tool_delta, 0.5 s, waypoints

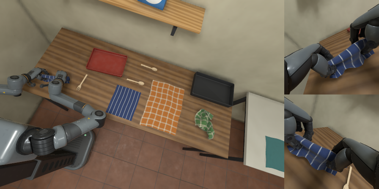R -508 1062 488, -19 96 20, 5 -19 98, 10, tips 17 29 123, 24 55 125, 6 55 124, -13 41 66. L -624 1061 496, 24 96 15, -15 19 -97, 12, tips 17 -30 123, 25 -59 124, 6 -60 124, -13 -42 61. Base. Camera 1146, 11 94 33, 99 -11 0

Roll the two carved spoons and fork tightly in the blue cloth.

R501501494500500500498t500501500i500498499m500499499r500500500 L502498492500500500497t500498500i500501500m500501500r500501502 B500500500
